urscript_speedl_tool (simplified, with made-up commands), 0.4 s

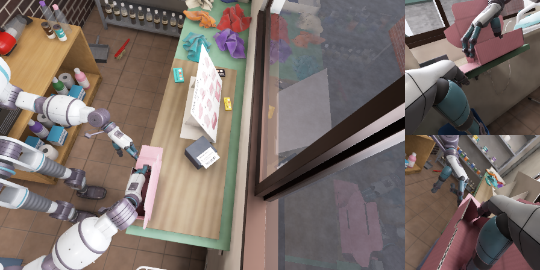R -158 1087 249, 21 97 13, 8 -15 99, 119, tips 19 -12 149, 29 129 151, 6 136 149. L -255 1171 419, 27 87 -41, -83 43 36, 84, tips 22 14 152, 21 -128 153, 8 -54 93. Base. Camera 1949, 10 90 43, 99 -11 0

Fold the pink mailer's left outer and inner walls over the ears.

right: speedl(in_tool([0.000, 0.000, 0.000, 0.00, 0.00, 0.00]), a=5)
right: rq_move(35)
right: set_thumb([-0.001, 0.017, 0.009])
right: set_index([0.002, -0.018, 0.012])
right: set_middle([0.000, -0.022, 0.014])
left: speedl(in_tool([0.000, 0.000, 0.000, 0.00, 0.00, 0.00]), a=5)
left: rq_move(74)
left: set_thumb([0.000, 0.000, 0.000])
left: set_index([0.000, 0.000, 0.000])
left: set_middle([0.000, 0.000, 0.000])
set_base([0.000, 0.000, 0.000])
